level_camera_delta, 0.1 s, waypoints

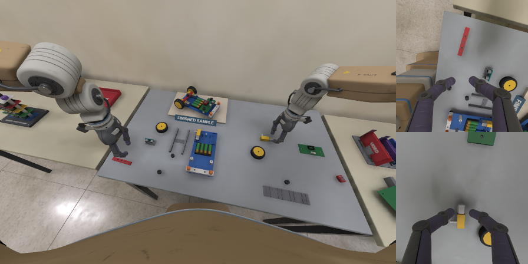R 364 537 357, 0 100 1, -11 1 -99, 27, tips 0 -23 146, 0 21 147. L -268 444 245, 0 100 1, -7 -1 100, 26, tips 0 22 146, 0 -21 147. Base. Head 0 54. Camera 1379, 0 81 58, 100 0 0

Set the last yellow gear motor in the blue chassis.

R499500500500500500499t500500500i500500500 L500500500500500500499t500500501i500500500 B500499500 E501500
